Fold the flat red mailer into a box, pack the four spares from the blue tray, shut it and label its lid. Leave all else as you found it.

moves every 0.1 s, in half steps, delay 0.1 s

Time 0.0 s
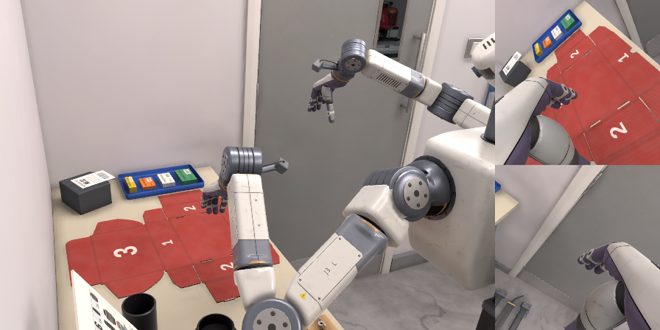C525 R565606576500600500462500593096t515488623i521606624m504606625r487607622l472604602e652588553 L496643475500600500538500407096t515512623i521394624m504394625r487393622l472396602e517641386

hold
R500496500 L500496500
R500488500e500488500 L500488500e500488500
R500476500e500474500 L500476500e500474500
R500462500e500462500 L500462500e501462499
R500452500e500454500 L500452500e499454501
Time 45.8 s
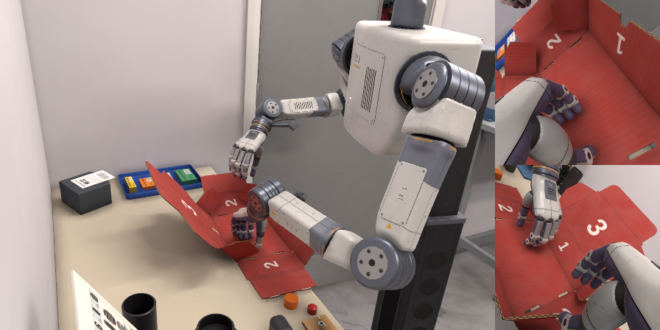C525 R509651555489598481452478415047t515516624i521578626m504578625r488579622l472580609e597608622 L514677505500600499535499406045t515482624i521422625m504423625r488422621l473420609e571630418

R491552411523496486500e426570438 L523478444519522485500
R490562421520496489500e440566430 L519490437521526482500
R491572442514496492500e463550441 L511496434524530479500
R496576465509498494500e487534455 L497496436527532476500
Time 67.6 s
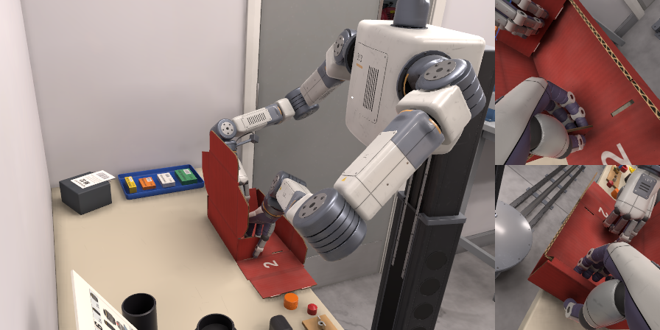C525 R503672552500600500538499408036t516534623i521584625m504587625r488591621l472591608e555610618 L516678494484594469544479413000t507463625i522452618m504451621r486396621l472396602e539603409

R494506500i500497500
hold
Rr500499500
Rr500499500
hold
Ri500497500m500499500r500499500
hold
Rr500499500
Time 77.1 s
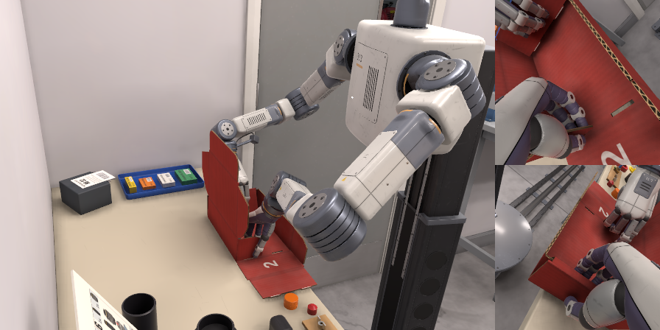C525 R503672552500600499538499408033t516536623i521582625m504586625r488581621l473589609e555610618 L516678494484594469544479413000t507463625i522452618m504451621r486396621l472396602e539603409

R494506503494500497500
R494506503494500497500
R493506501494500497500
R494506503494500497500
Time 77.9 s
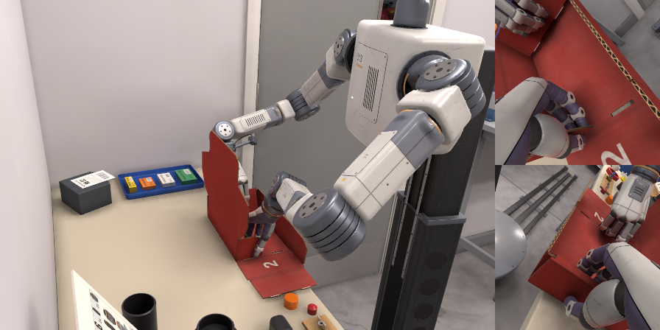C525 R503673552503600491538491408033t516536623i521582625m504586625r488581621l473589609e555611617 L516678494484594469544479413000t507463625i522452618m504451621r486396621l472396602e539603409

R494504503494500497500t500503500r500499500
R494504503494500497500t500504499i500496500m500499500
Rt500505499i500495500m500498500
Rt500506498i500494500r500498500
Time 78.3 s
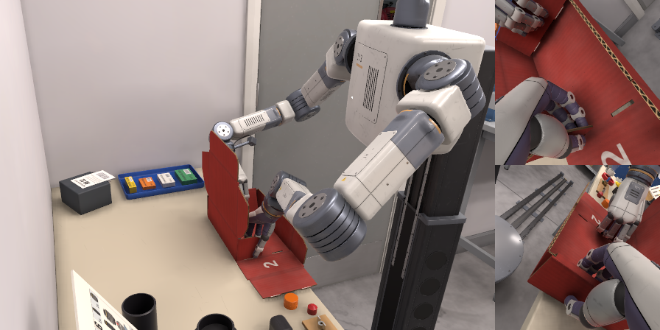C525 R503673552505599487537486408031t516537623i521581625m504585625r488580621l473589609e556611617 L516678494484594469544479413000t507463625i522452618m504451621r486396621l472396602e539603409

Rt500507498i500493500m500498500
Rt501508497i500493499m500498499
Rt501509497i500493499m500498499r500498500l500501500
Rt501510497i500493499m500498500r500498500
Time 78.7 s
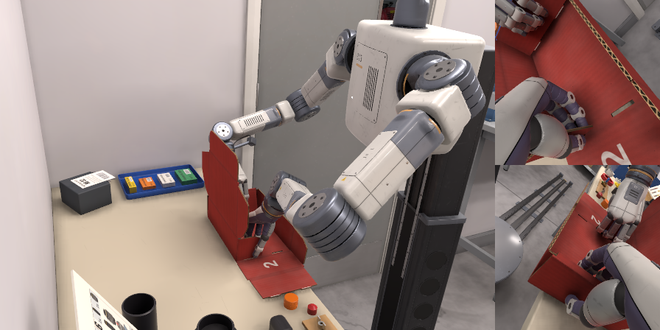C525 R503673552505599487537486408027t516538622i521578625m504582625r488579621l473589609e556611617 L516678494484594469544479413000t507463625i522451618m504451621r486396621l472396602e539603409

Rt501511496i500493499m500498500r500498500
Rt501512496i500492499m500498500r500498500
Rt501513495i500491499m500497500r500497500l500499500
Rt502515495
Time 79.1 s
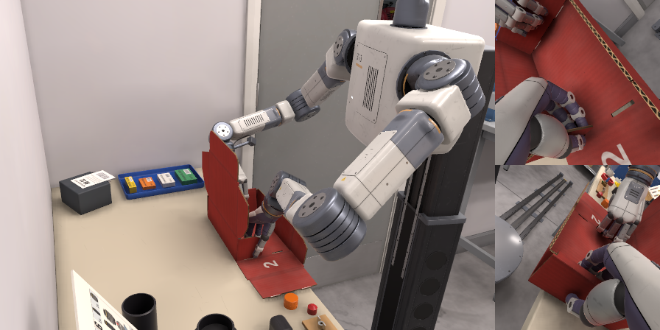C525 R503673552505599488537487408022t516540622i521575625m504579625r488576621l473589609e556611617 L516678494484594469544478413000t507464625i522451618m504451621r486396621l472396602e539603409

Rt502516494i500491499m500497500r500497500
Rt502517493i500491498m500497499r500497500l500499500
Rt502518492i499490498m500497499r500497500l500498501
Rt502519492m500497500r500497499
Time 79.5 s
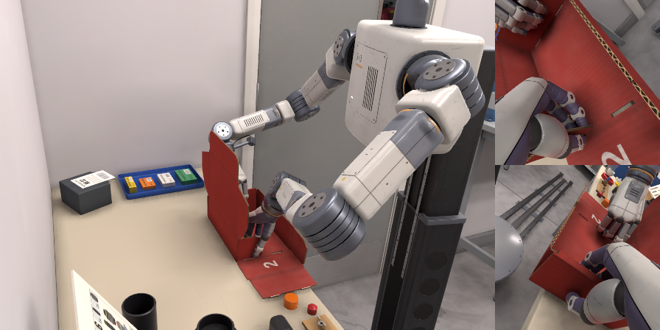C525 R503673553505599488537487408017t516542622i521572625m504576624r488573622l473588609e556611617 L516678494484594469544478413000t507464625i522451618m504451621r486396621l472396602e539603409

Rt502520491i499491498m500498500r500499500l500499500
Rt503521490i500491498m500498500r500498500l500501500
Rt503522490i500490498m500497500r500497500l500503499
Rt503523489i500490498
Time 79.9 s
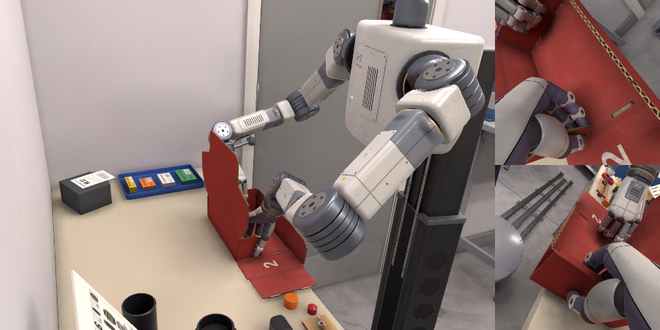C525 R503673553505599488537487408012t516544622i521570625m504573624r488571621l473586610e556611617 L516678494484594469544478413000t507464625i522451618m504451621r486397621l472396602e539603409

Rt503523488i500489497m500498499
hold
R497502491500500500500
R497500494504500501500
R496500496507500502500
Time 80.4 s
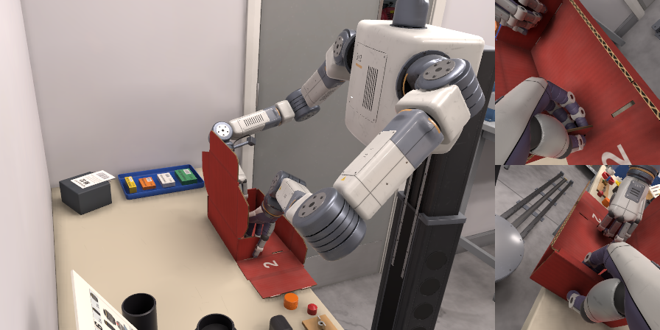C525 R503673553504599488537488408010t516545622i521569625m504571623r488570621l473588610e556611617 L516678494484594469544478413000t507464625i522451618m504451621r486397621l472396602e539603409

R496500496507500502500m500499500
R494500497504500501500t503523489r500497499
R496500499504500501500
Ri499488497m500498500r500496499
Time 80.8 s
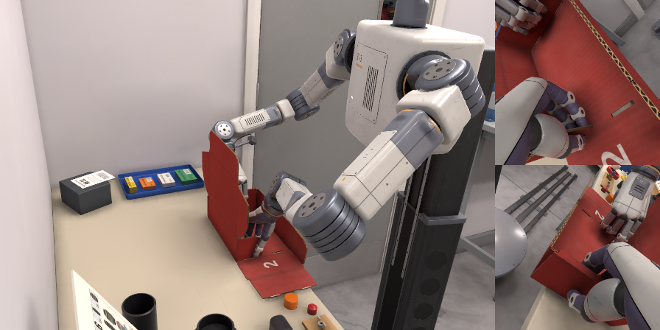C525 R502673553502600493538493408010t516546622i521570625m504572624r488571621l473588610e555611618 L516678494484594469544478413000t507464625i522451618m504451621r486396621l472396602e539603409

Ri499487497m500497500
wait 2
R494502497500494500500t504523488i500486497 L499514487t501486496i499504499m500500501r501499501
R496500499500490500500 L499496487t500499500i500501500m500500501r500500501e482482504
R497500497499486499500m500497499 L497492491t500502500i500498500m500498500r500499500
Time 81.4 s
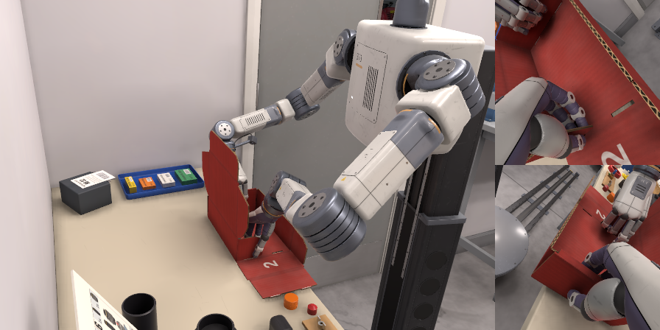C525 R502673553502600494539493408009t516546622i521570625m504571624r487570621l473588610e555610618 L516678494485594468544478413000t507463625i522451618m504450622r486395621l472396602e539603408

R499500499500486500500t503521489i500486496m500497499 L497486497t500504499i501496500m500497499r500498500
R501500499500490500500t502519490m500497499r500497500 L500458500t501512499i502488503m500492500
R503500500i499485496 L500426503t505510499i500483505m500488502r501499500
Rr500497500 L500412511503500497500t506505500i499487505m500489503
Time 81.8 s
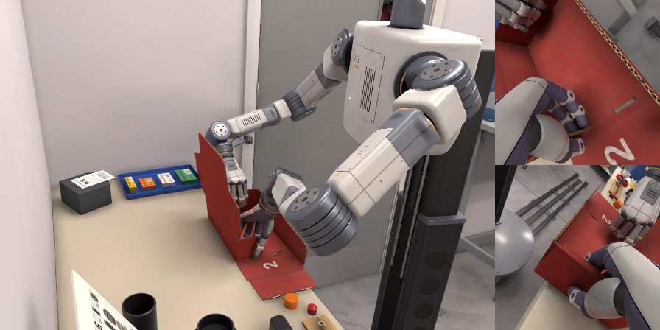C525 R502673553503600494546493412004t517550621i521569625m504569623r488567621l473588610e553611617 L516672492488593465543473414015t508472624i524442620m504444622r486392621l472396602e536598408

R500502500501498499500 L501422527509500494500t505499500i498495503r501504501
L501460552517502492500t503497500i498501501m500497501r501507501l500502501e483490517
L500500575523504489500t502498500i499501501r501507500l500504502
L500528586527504488500r501507500l500505503
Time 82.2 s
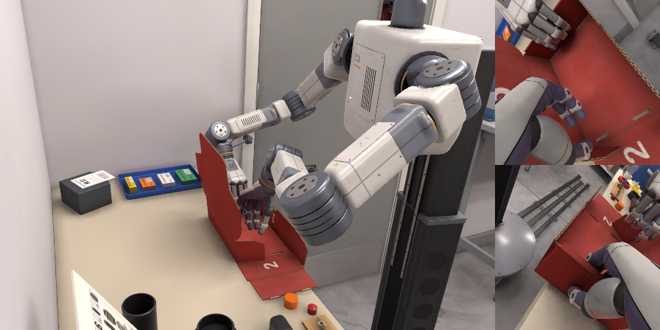C525 R502673553504600494547493412004t517550621i520569625m504569623r488567621l473588610e553611616 L516660497491595471542477412024t514474624i522434624m504435625r487396622l472396603e533595408

R499500501500498500500 L500532589527502488500r500509500l500506503
L502534588528502489500r500510500l501507503
L502534588528502489500m500499501r500510500l500506503
L502536588530504488500r500509500l500508503
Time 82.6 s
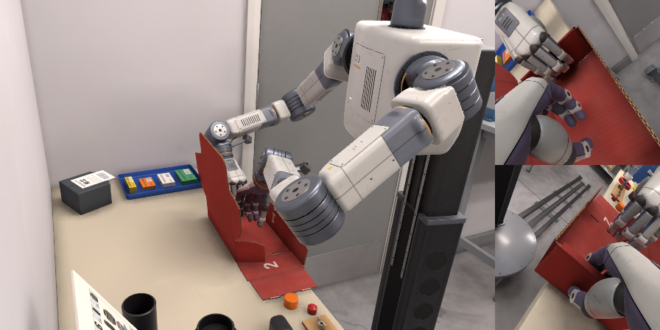C525 R502673553504600494548493413004t517550621i520569625m504569623r488566621l473588610e552611616 L516665515498599488539489408024t515473624i521434625m504434625r487407622l472404606e533601417

Rt501519491i500484496m500497500r500497499 L500536583528504489500r500509500l500508502e506530547
R501502501 L501540555520502492500r500509500l500508501
L501544524r500509500l500508500
R501500496499498501500t501521489i500483495m500498499 L503548506503500500500r500506500l500509500
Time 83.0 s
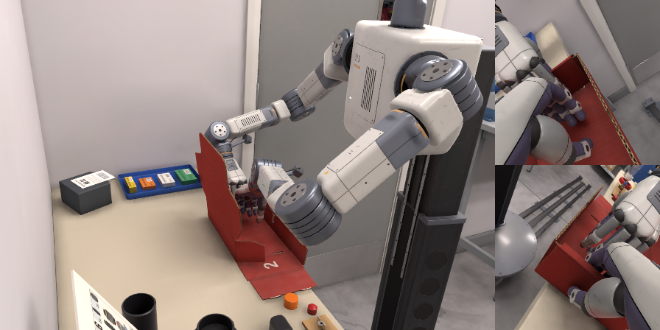C525 R502673554504600494548493413003t517550622i520569625m504567624r487566621l473588610e552611616 L516672531505600505537503407024t515473624i521434625m504434626r487421622l472415609e534607426

L504546501m500499500r501504500l500509500
L501530499l500509500
L501524496l500508500
hold
